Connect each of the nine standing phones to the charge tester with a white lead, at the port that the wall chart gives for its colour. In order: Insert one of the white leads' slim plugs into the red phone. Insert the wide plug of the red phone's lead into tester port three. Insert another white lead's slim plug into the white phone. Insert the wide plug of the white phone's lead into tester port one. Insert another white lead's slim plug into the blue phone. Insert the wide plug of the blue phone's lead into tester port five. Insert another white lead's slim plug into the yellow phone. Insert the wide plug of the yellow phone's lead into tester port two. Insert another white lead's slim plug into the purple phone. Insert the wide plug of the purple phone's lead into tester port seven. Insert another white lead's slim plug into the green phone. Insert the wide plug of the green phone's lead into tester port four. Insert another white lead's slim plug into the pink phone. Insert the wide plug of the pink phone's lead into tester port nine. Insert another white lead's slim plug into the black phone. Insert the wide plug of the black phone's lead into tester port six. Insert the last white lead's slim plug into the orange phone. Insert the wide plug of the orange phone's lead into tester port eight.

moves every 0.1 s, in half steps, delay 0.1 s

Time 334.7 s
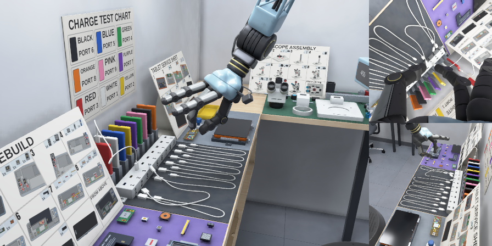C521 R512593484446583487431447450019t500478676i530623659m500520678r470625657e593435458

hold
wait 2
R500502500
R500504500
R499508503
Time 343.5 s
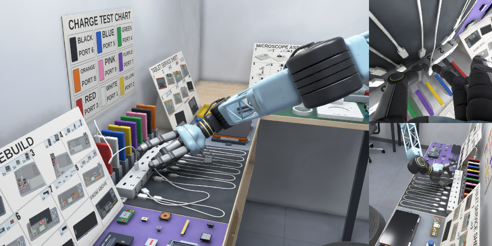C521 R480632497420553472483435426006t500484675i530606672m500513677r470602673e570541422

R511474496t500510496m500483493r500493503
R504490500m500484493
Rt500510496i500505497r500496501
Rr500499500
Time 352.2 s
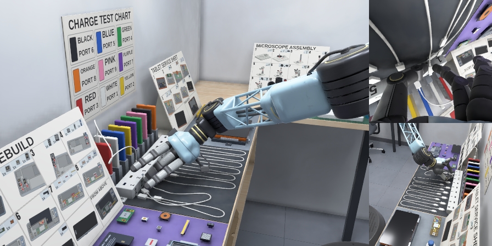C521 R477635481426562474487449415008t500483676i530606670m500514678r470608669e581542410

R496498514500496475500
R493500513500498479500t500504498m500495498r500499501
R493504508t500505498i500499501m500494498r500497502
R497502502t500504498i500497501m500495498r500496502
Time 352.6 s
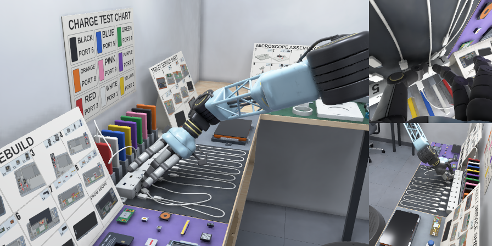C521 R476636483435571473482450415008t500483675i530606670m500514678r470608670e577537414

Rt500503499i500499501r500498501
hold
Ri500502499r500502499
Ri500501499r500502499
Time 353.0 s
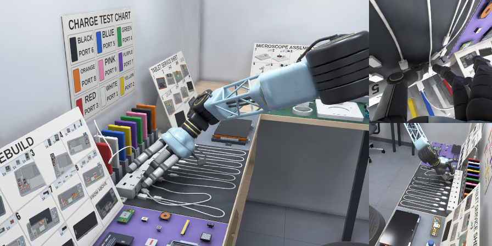C521 R475636483435571473481450415008t500483675i530606671m500514678r470605671e576537414

hold
hold
R500504500e503512498
R500506500e503512498
hold
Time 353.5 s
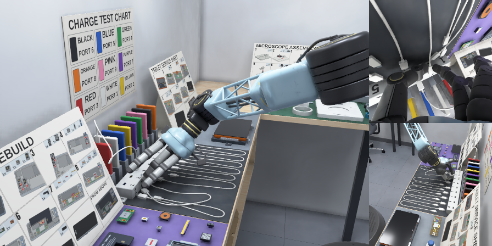C521 R475636483435571473481450415008t500483675i530606670m500514678r470606670e577538414

hold
hold
Rt500502499m500498499
Rt500499500m500499500
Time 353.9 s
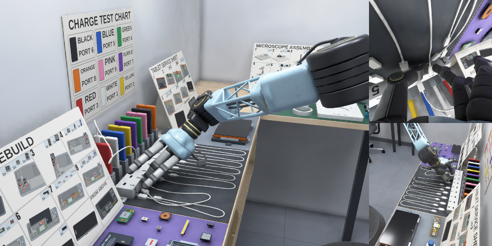C521 R475637483435571473481450415008t500483675i530606670m500514678r470606670e577539414

Rm500501500
Rt500499500
Rt500499500m500501500
Rt500498500m500502500
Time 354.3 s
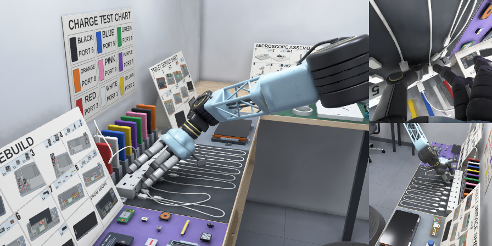C521 R475637483435571473481450415010t500482675i530606670m500515678r470606670e577539414

Rt500496500m500504500
Rt500497500m500503500
Ri500508495m500503500r500508495
Ri500513491r500513491
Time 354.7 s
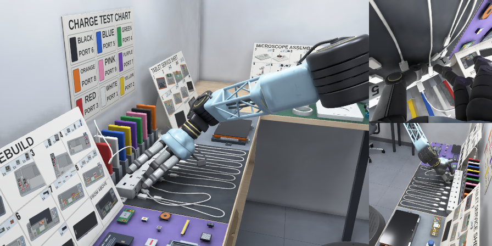C521 R475637483435571473481450415016t500479675i530606670m500518678r470606670e577539414

Ri500514490r500514490
Ri500511492r500511492
Rr500507494
Ri500503497
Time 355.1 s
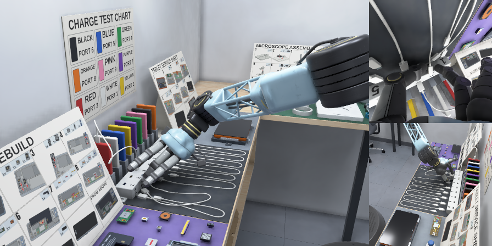C521 R475637483435571473481450415018t500478675i530621660m500520678r470621660e577539414

R501498502i500501498r500502498
R504496502i500503497r500503497
R509492504r500503497
R512486505r500505496
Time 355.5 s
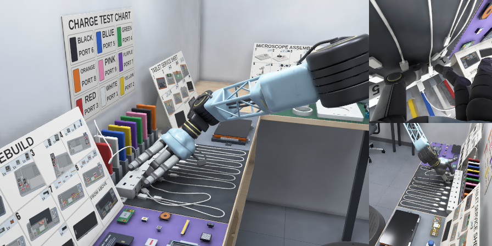C521 R476636483435571473481450415018t500478675i530620661m500520678r470621660e577538414

R516482507
R518480508i500505496
R516484505r500501499
R508492502i500503497
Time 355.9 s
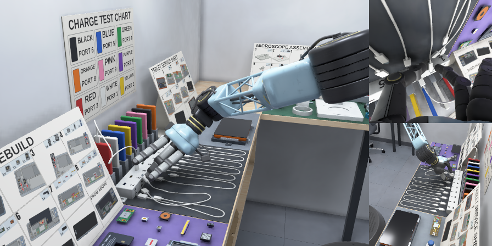C521 R479633485435571473481450415018t500478675i530622660m500520678r470625657e577536413

R501498502
hold
hold
hold
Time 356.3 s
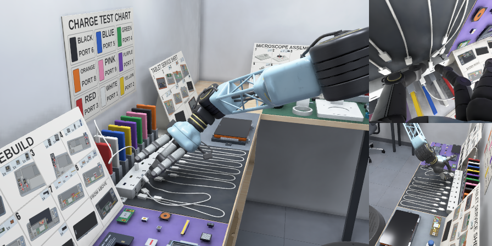C521 R480632485435571473481450415018t500478675i530625657m500520678r470625657e578535413

R493512495500508512500t500501500m500499500
R483524491498514522500
R483524491500510516500e518536487
R485518497
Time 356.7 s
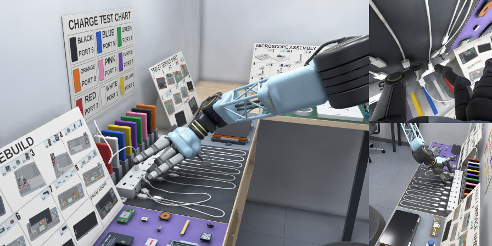C521 R478635484428565476481448417017t500479675i530625657m500519678r470625657e580538411

R490508499
hold
hold
hold
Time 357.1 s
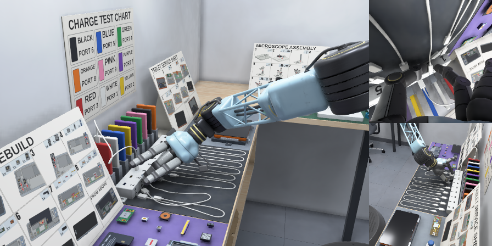C521 R476636484427564477481448417017t500479675i530625657m500519678r470625657e580541411

hold
R496504500
R493508499
R495506498
Rt500499501
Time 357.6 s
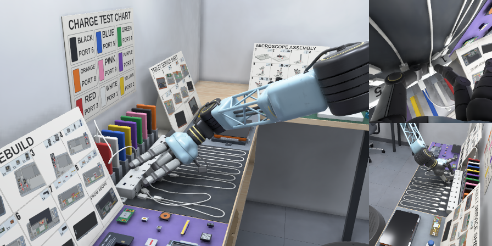C521 R475637484427564477481448417016t500480675i530625657m500519678r470625657e580541411

hold
Rt500498501
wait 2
Rt500502501m500496500
Rt500504501m500495500
Rt500504500m500495500
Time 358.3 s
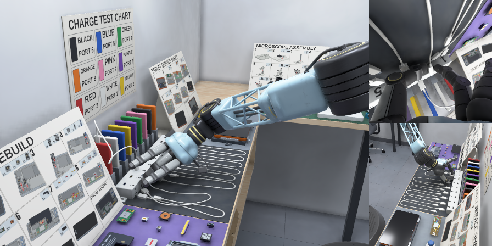C521 R475637483427564477481448417014t500480676i530625657m500518678r470625657e580541411

R497500499t500505500m500494500
Rt500502499i500499501m500496498r500499501
Rt500505498i500495504m500492496r500496504
Rt500508496i500493506m500488494r500493506
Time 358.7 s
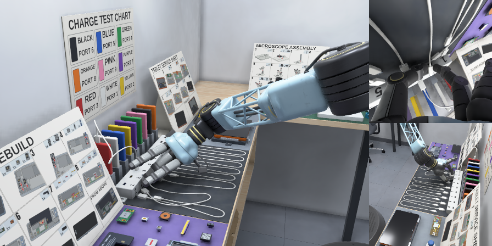C521 R475637483427564477481448417010t500482676i530625657m500515679r470624657e580541411

Ri500493506r500492506
Rt500508497i500492506m500490497r500490508
Ri500492506r500493505
Ri500492506r500496503
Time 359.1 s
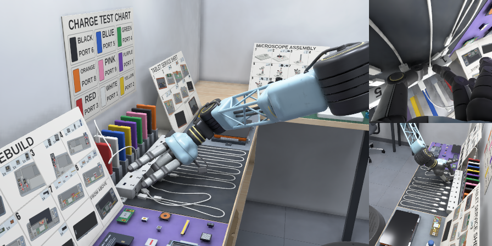C521 R475637483427564477481448417007t500483675i530616664m500513677r470612668e580541411

Ri500492505
Ri500492505r500497502
Ri500492505r500498501
Ri500492505
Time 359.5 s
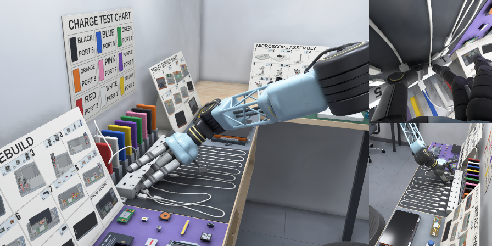C521 R475637483427564477481448417007t500483676i530606671m500513678r470608670e580541411

R497498499i500493504r500499500
R499496498i500496502r500497502
R503490498i500498501r500495503
R509486508t500507498i500498501m500492497r500495503
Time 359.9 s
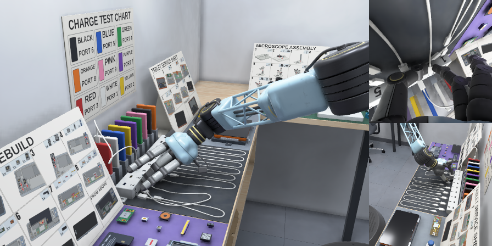C521 R475637483427564477481448417007t500483676i530599675m500513678r470606671e580541411

R516482525t500504498i500499500m500496498r500499500
R518486540t500504499i500502498m500497499r500502498e488502511
R516492548i500506497e483514519
R512500546i500507496
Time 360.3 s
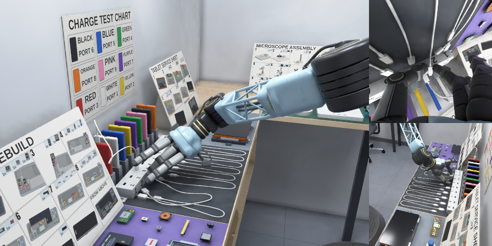C521 R479634489427564477481448416008t500482676i530598675m500514678r470603672e579540412

R511504540i500506497r500502499
R509504527
hold
Ri500502499r500501499
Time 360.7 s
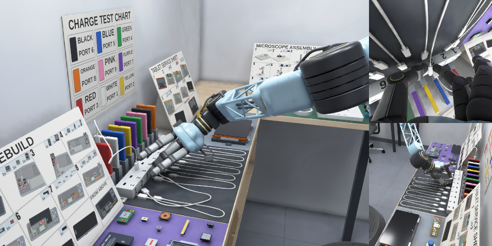C521 R480634496427564477481448417009t500483676i530605671m500514678r470606671e575542416

hold
hold
hold
R498502501504512491500
R497502502508522482500
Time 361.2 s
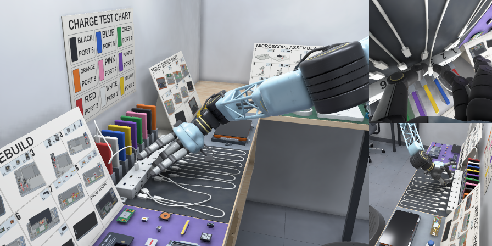C521 R480634497427565478480449417009t500483676i530607670m500514678r470607670e575542416

R496502500509524479500m500495498
R497502502509524479500i500498501m500494498r500498501e516458479
R495504503507516487500t500505498i500497502m500492497r500496503
R494504501504506495500t500506497i500495503m500491497r500493504
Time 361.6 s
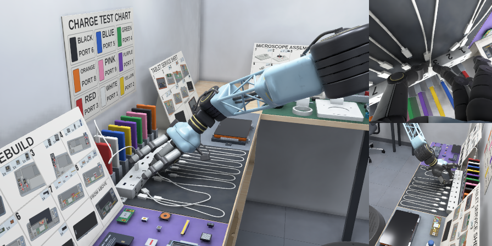C521 R480635497434575493459457419008t500483676i530606671m500514678r470606670e578534413

Rt500505498i500494503m500493498r500492504
R499502503t500503499i500498501m500496499r500497502
R500500500t500504499r500502499
Rt500503499i500504498r500505497
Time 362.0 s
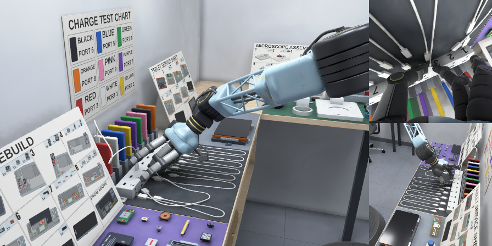C521 R479636497435576495458459419008t500483676i530601673m500514678r470600674e578533412

Ri500504497r500505497
Ri500504497r500504497
hold
R500502500t500502499i500501500m500498499r500501500
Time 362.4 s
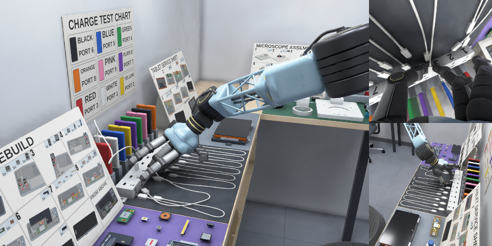C521 R479636497435576495458459419008t500482676i530605671m500514678r470605671e578533412

R498504501t500501500i500498502m500499500r500498501
R498504501t500499500m500501500
Rt500499500i500498501
Rt500499500m500502500
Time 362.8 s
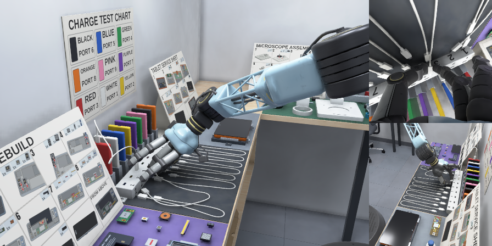C521 R479637497435576495458459419010t500481676i530604672m500515678r470603672e578534412

Rt500498499m500502500
Rt500496500m500506501
Rt500495500m500506501
R501500502t500497500m500507501
